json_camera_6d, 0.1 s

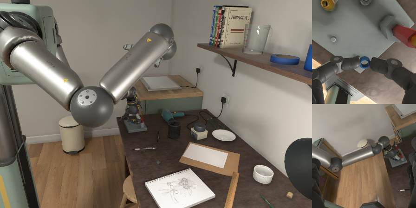R -54 -208 935, -35 -12 93, 88 29 38, 126, tips 0 -75 145, 23 74 147, 0 74 147, -23 74 147. L -152 131 1521, 5 90 44, 84 20 -50, 11, tips 0 17 129, 23 -95 135, 0 -12 131, -23 -98 133. Base. Camera 1520, 3 -92 -38
{"right": {"position": [-0.054, -0.208, 0.935], "rotation": [0.313, -0.950, -0.005, 0.881, 0.288, 0.375], "gripper": 0.126, "thumb": [0.000, -0.075, 0.145], "index": [0.023, 0.074, 0.147], "middle": [0.000, 0.074, 0.147], "ring": [-0.023, 0.074, 0.147]}, "left": {"position": [-0.152, 0.131, 1.521], "rotation": [0.541, -0.395, 0.743, 0.840, 0.203, -0.504], "gripper": 0.011, "thumb": [0.000, 0.017, 0.129], "index": [0.023, -0.095, 0.135], "middle": [0.000, -0.012, 0.131], "ring": [-0.023, -0.098, 0.133]}, "base": [0.000, 0.000, 0.000]}

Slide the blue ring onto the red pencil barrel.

{"right": {"position": [-0.054, -0.208, 0.935], "rotation": [0.312, -0.950, -0.004, 0.881, 0.288, 0.374], "gripper": 0.126, "thumb": [0.000, -0.075, 0.145], "index": [0.023, 0.074, 0.147], "middle": [0.000, 0.074, 0.147], "ring": [-0.023, 0.074, 0.147]}, "left": {"position": [-0.143, 0.093, 1.506], "rotation": [0.541, -0.393, 0.743, 0.839, 0.203, -0.504], "gripper": 0.008, "thumb": [0.000, 0.015, 0.128], "index": [0.023, -0.095, 0.135], "middle": [0.000, -0.010, 0.130], "ring": [-0.023, -0.098, 0.133]}, "base": [0.000, 0.000, 0.000]}
